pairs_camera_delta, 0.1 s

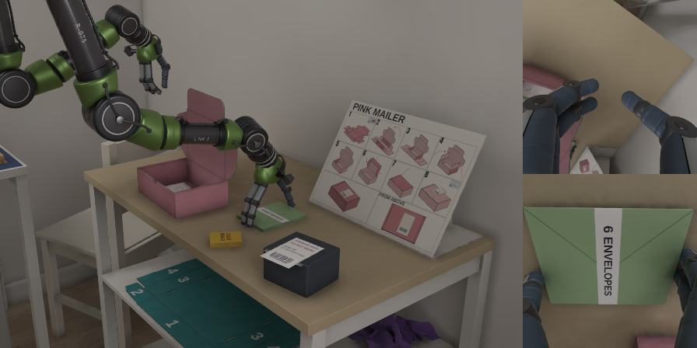R 21 99 1653, 0 94 35, -72 24 -65, 126, tips 0 -82 142, 12 79 144, -12 77 145. L -304 -263 1912, 19 86 47, 48 -50 72, 25, tips 0 22 145, 12 -20 147, -12 -21 147. Base. Camera 1481, 0 -94 -35

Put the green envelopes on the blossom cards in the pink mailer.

R: position x=+0 y=+0 z=+0 rotation rx=+0.0 ry=+0.0 rz=-0.1 thumb thumb_x=+0 thumb_y=+14 thumb_z=+6 index index_x=+0 index_y=-11 index_z=+4 middle middle_x=+0 middle_y=-11 middle_z=+4 | L: position x=+0 y=+0 z=+0 grip=+1 thumb thumb_x=+0 thumb_y=+0 thumb_z=+0 index index_x=+0 index_y=+0 index_z=+0 middle middle_x=+0 middle_y=+0 middle_z=+0 | base forward=+0 left=+0 turn_left=+0.0
